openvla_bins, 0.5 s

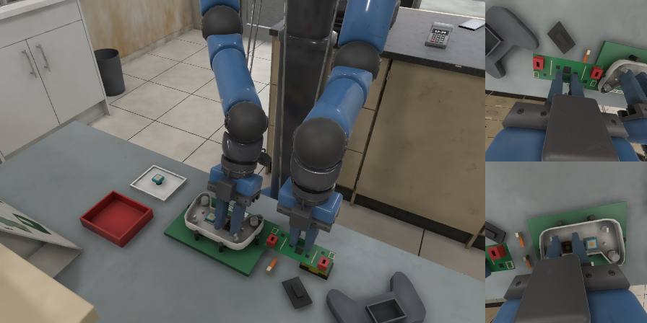R -31 132 721, -17 91 37, -87 -31 38, 25. L 111 144 647, 0 77 64, -87 -32 38, 17. Base. Camera 1472, 0 -77 -64

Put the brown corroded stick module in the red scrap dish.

128 128 128 128 128 128 0 128 128 128 128 128 128 0 128 128 128
